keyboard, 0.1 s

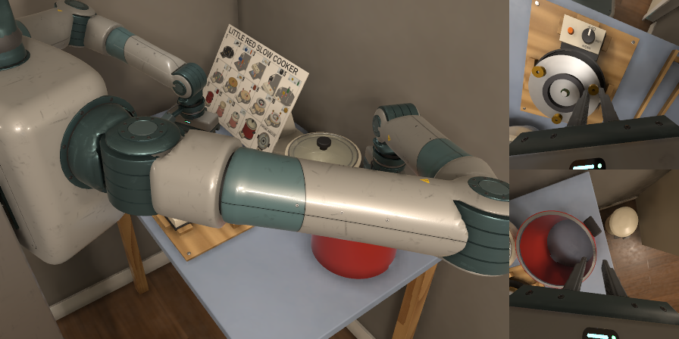R 247 781 751, -1 100 0, 17 0 -99, 38. L -172 866 1078, 0 100 3, -89 -1 46, 24. Base. Camera 961, -1 64 77, 100 2 0

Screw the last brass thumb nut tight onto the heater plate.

L> s1 e12 x5
